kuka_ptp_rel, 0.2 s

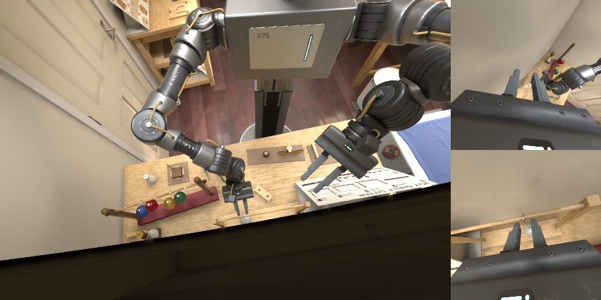R joints 85 25 -116 103 -37 -45 -42, 613 -122 232, 64 17 -75, 26 -97 0, 22. L joints 121 35 -97 117 -46 -9 -46, 574 58 610, 58 -58 -58, -70 -71 0, 26. Torso joints 922. Base. Camera 700 -60 1104, -36 -16 -92, -9 99 -14

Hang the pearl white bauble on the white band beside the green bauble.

R: PTP_REL {A1 0.00, A2 -0.01, A3 -0.01, A4 0.07, A5 -0.05, A6 -0.07, A7 0.04}
R: GRIP(0.1)
L: PTP_REL {A1 0.05, A2 0.02, A3 0.02, A4 0.11, A5 -0.04, A6 -0.03, A7 0.09}
